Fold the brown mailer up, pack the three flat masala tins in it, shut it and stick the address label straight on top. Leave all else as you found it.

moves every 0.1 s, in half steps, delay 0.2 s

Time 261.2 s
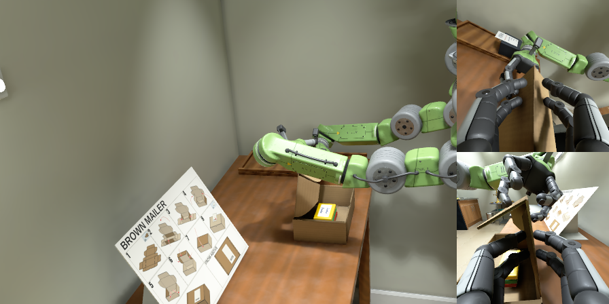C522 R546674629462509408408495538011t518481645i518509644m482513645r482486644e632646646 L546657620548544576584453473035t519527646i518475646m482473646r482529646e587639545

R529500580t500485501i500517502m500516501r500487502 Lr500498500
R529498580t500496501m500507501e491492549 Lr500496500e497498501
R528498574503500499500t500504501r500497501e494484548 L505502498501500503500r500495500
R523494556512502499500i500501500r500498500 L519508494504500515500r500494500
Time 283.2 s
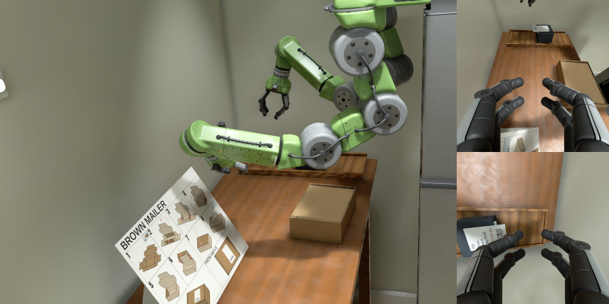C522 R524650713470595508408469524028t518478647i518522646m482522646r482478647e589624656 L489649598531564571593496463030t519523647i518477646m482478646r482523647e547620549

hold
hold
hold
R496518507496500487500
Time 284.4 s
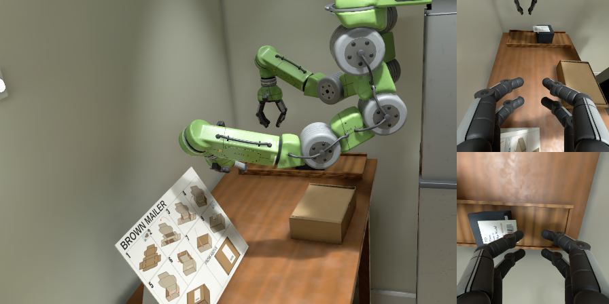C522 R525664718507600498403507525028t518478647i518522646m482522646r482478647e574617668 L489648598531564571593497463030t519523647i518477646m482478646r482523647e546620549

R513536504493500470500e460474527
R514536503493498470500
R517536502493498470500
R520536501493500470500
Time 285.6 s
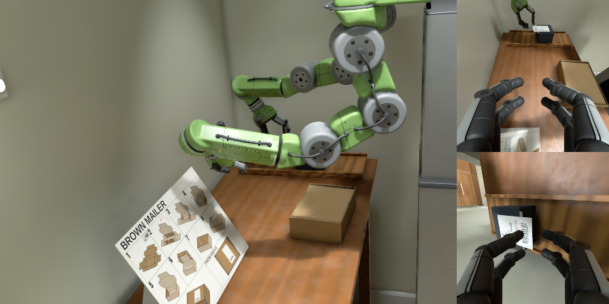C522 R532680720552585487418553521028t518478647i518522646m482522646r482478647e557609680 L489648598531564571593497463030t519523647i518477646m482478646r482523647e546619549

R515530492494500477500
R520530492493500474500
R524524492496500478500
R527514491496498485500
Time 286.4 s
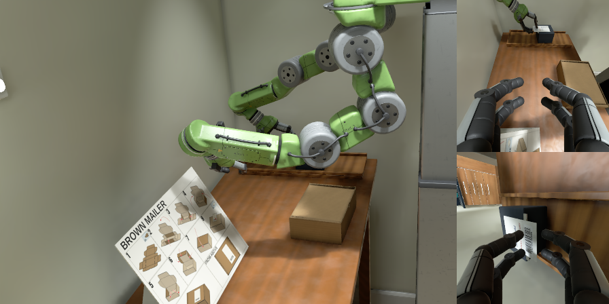C522 R539687718570569483433572517028t518478647i518522646m482522646r482478647e547605687 L489648598531564571593497463030t519523647i518477646m482478646r482523647e546619549

hold
hold
hold
Rt500515499i500492501m500492501r500509500
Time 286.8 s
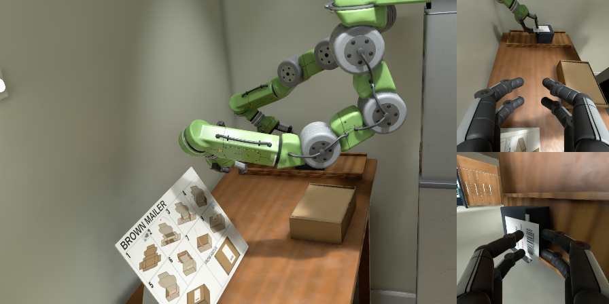C522 R539687718570569482433572517028t518478647i518522646m482522646r482478647e547605687 L489648598531564571593497463030t519523647i518477646m482478646r482523647e546619549

hold
Rt500513499i500491500m500491500r500509500
Ri500489498m500489498r500510498
hold
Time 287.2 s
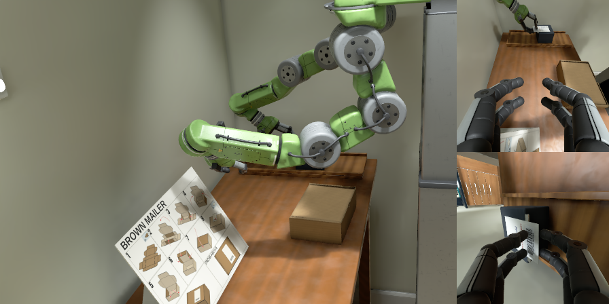C522 R540687718570569482433572517009t518491646i518516647m482516647r482485647e547605687 L489648598531564571593497463030t519523647i518477646m482478646r482523647e546619549

Ri500493499
Rt501502499i500490497m500494498r500505499
Rt501503498i500488496m500491497r500507498
Rt501505498i500487495m500489496r500509498
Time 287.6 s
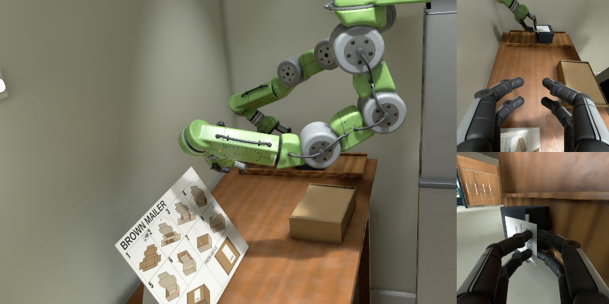C522 R539687718570569482433572517001t518492646i518509647m482509646r482491646e547605687 L489648598531564571593497463030t519523647i518477646m482478646r482523647e546619549

Rt501506498i500487494m500488496r500511497
Rt501508497m500488495r500512496
Rt500510496i500489494m500488494r500514494
R504500496e507512495
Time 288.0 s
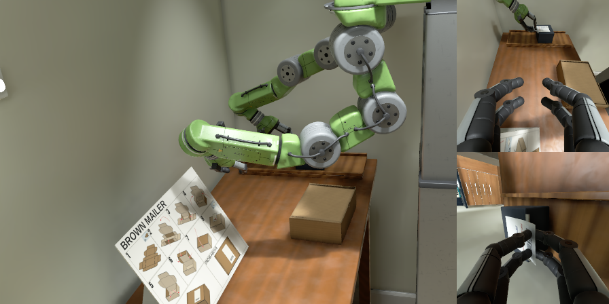C522 R539686718570569482433573517000t519492646i518506646m482506646r482491647e547605687 L489648598531564571593497463030t519523647i518477646m482478646r482523647e546619549

R504492496500500504500
R504482496503500508500t500502499i500500499m500500499r500503498
R496470498505502516500t499502499r500504497
R486462502507502526500t499503499m500500499
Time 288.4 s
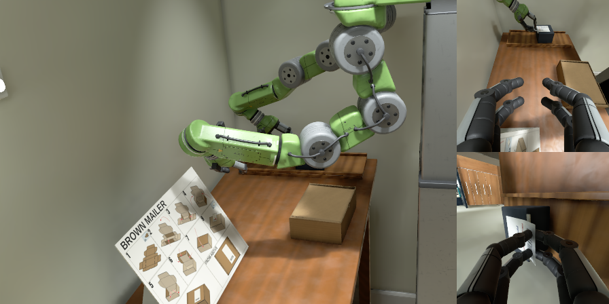C522 R540685718569570482432571517000t519493646i518506646m482506646r482493647e551608684 L489648598531564571593497463030t519523647i518477646m482478646r482523647e546619549

R478458504509500531500t499504498i500497498m500499498r500505496
R476458504508500533500t500504498i500495498
R475456505507500535500i500494498m500497499r500503499
R476458504507500535500
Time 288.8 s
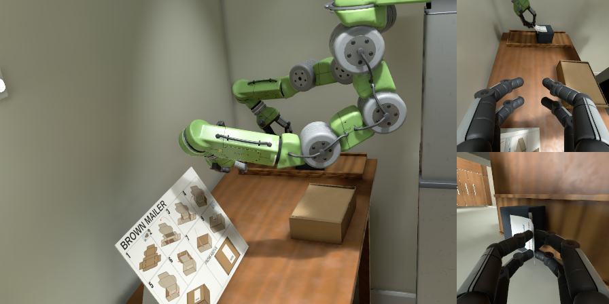C522 R536679719556581486421558520000t518494646i518508646m482508645r482494644e558609679 L489648598531564571593497463030t519523647i518477646m482478646r482523647e546619549

R479460503510500534500
R479460501510500534500t501499501i500498500m500497501r500499502
R481458497507498535500i500497500m500495501
R485460495508494533500i500496499m500494499r500500502
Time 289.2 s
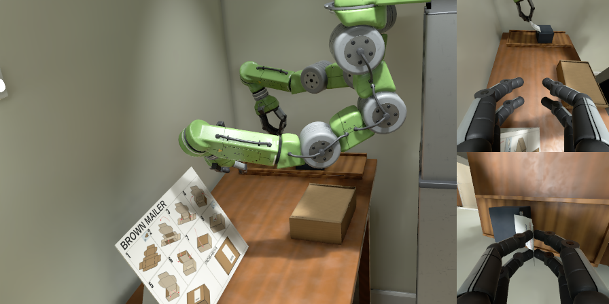C522 R530671720533594492409534523000t518494645i518507646m482508645r482494645e567610673 L489648598531564571593497463030t519523647i518477646m482478646r482523647e546619549

R486466488508486529500i500496499m500493498r500502501
R488474483506476523500t500502498i500496498m500494496r500504499
R490482479505470516500t500504498m500497497r500506497
R492488476505466512500
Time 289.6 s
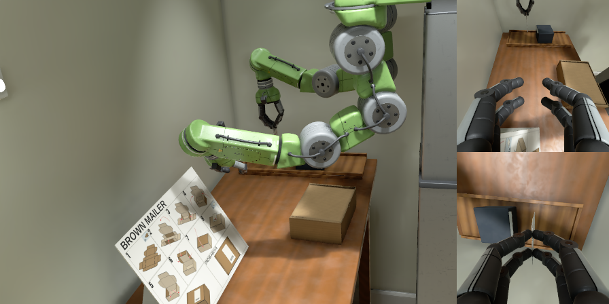C522 R525662719506600500402506517000t519492647i518506646m482505647r482491648e576614666 L489648598531564571593497463030t519523647i518477646m482478646r482523647e546619549

R495492475505464507500
R496494476504464504500
R496494476504466504500
R496494476504466504500
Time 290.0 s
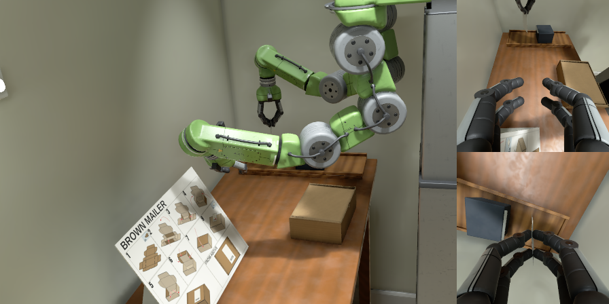C522 R522659714498600505400498491000t519493646i518506646m482506646r482493646e580617661 L489648598531564571593497463030t519523647i518477646m482478646r482523647e546619549

R497496474504464504500
R496496476504464504500
R496496476504464504500
R496496476504464504500
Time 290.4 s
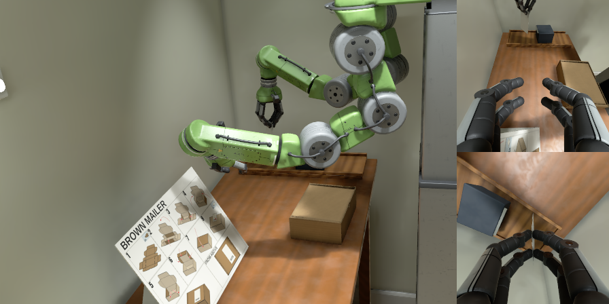C522 R521658709493599507407496464000t519493646i518506646m482507646r482493646e583620657 L489648598531564571593497463030t519523647i518477646m482478646r482523647e546619549

R496496476504466504500
R496494476504466506500
R496494476504464506500
R496496476504464504500
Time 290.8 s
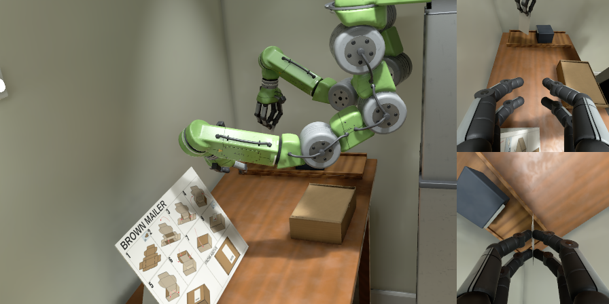C522 R520657704487599508420494440000t519493646i518506646m482507646r482493646e586622654 L489648598531564571593497463030t519523647i518477646m482478646r482523647e546619549

R496496478504464504500
R496494480504468504500
R500498487503480504500
hold
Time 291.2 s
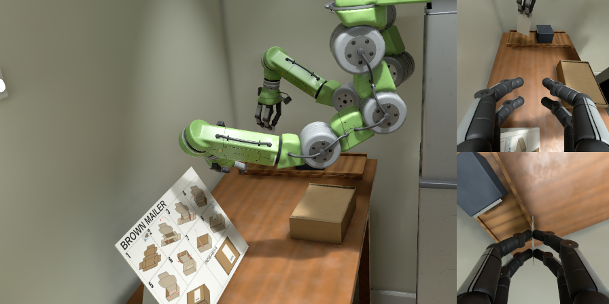C522 R518657699482598507437494422000t519493646i518506646m482507646r482493646e588624652 L489648598531564571593497463030t519523647i518477646m482478646r482523647e546619549

R501498498500500500500
hold
hold
hold
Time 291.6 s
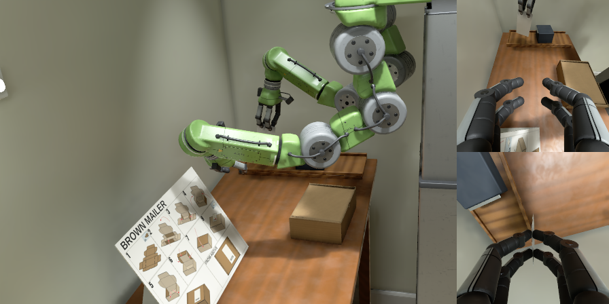C522 R518656698480598507444494417000t519493646i518506646m482507646r482493646e588625651 L489648598531564571593497463030t519523647i518477646m482478646r482523647e546619549

hold
hold
R504500500
hold
R503498499
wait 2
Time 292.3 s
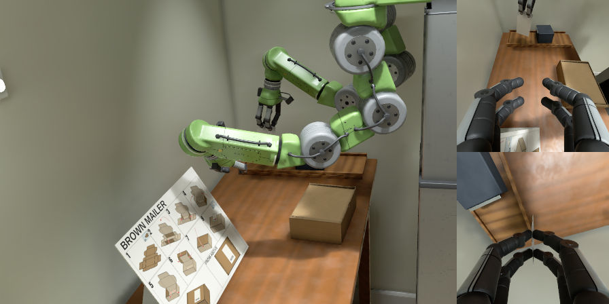C522 R518657698480598507444494417000t519493646i518506646m482507646r482493646e589625651 L489648598531564571593497463030t519523647i518477646m482478646r482523647e546619549

B497500500
B488501500
B477501500
B465502500
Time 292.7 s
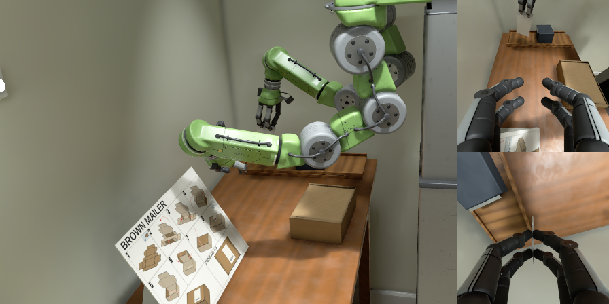C522 R519657697480598507444494417000t519493646i518506646m482507646r482493646e591625651 L489649598531564570593496463030t519523647i518477646m482478646r482523647e548619549

B455503499
B446503499
B441503499
B437504500
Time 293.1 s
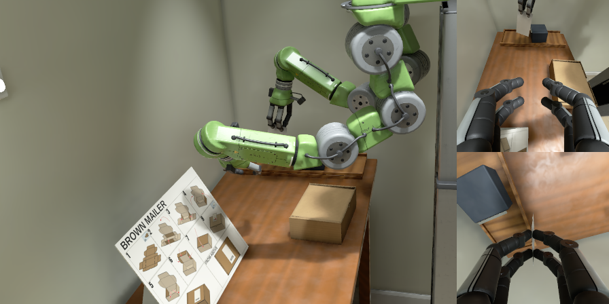C522 R535656691480598507444494417000t519493646i518506646m482507646r482493646e609625643 L505648591531564570593497463030t519523647i518477646m482478646r482523647e566619542

B437504500
B438503499
B443503499
R500500500 B448503500
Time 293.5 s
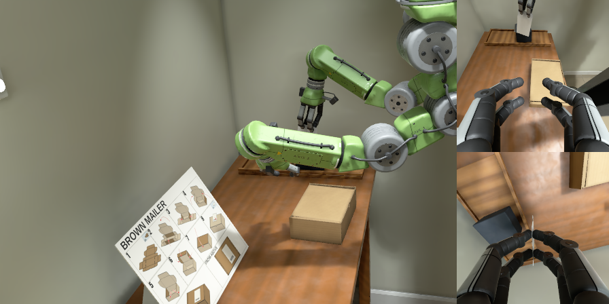C522 R561656680480598507444494417000t519493646i518506646m482507646r482493646e634625633 L531648581531564571593497462030t519523647i518477646m482478646r482523647e591619531

B457503500
B467502499
B478501499
B490500500
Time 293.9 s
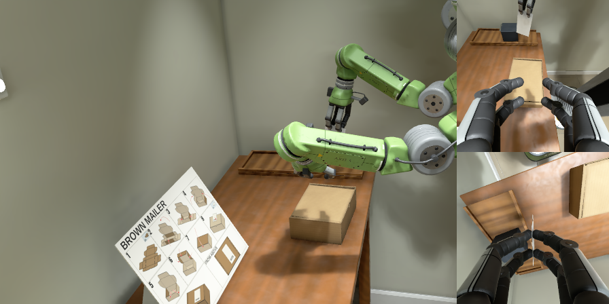C522 R579656673479598507444494418000t519493646i518506646m482507646r482493646e649625627 L550648573531564571593497462030t519523647i518477646m482478646r482523647e606619525

hold
hold
hold
hold
